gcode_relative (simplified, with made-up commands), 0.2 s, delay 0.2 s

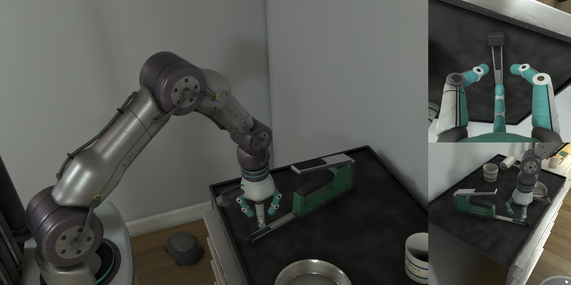R 438 134 58, 4 1 -100, 26 97 2, 39, tips 0 -27 123, 23 13 123, -23 13 123. Camera 214 -641 837, 15 81 -57, 96 -25 -11

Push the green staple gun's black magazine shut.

G91 G1 X-6.0 Y-2.4 Z0.2 A0.8 B-1.0 C-8.0 S39.4
